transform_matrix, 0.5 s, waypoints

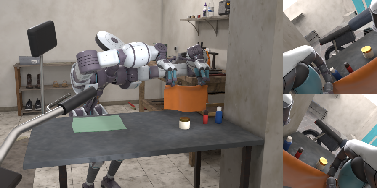R 779 9 991, 24 -12 -96, 88 -38 27, 0, tips 24 46 134, 29 64 135, 8 56 78. L 860 183 990, 25 -11 -96, -88 39 -27, 0, tips 24 -47 133, 29 -63 135, 9 -56 79. Base. Camera 1997 -1157 1297, -77 60 -20, 62 79 0
right matrix: 0.402 0.884 0.238 0.779 0.915 -0.384 -0.120 0.009 -0.014 0.266 -0.964 0.991; gripper: 0.000; thumb: 0.024 0.046 0.134; index: 0.029 0.064 0.135; middle: 0.008 0.056 0.078
left matrix: -0.403 -0.881 0.246 0.860 -0.915 0.388 -0.111 0.183 0.003 -0.270 -0.963 0.990; gripper: 0.000; thumb: 0.024 -0.047 0.133; index: 0.029 -0.063 0.135; middle: 0.009 -0.056 0.079
base: 0.000 0.000 0.000

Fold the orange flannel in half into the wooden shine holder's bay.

right matrix: 0.401 0.846 0.353 0.837 0.916 -0.367 -0.161 0.126 -0.007 0.388 -0.922 0.991; thumb: 0.025 0.053 0.130; index: 0.030 0.057 0.131
left matrix: -0.399 -0.845 0.356 0.918 -0.917 0.368 -0.155 0.300 0.000 -0.389 -0.921 0.990; thumb: 0.026 -0.054 0.130; index: 0.030 -0.057 0.131
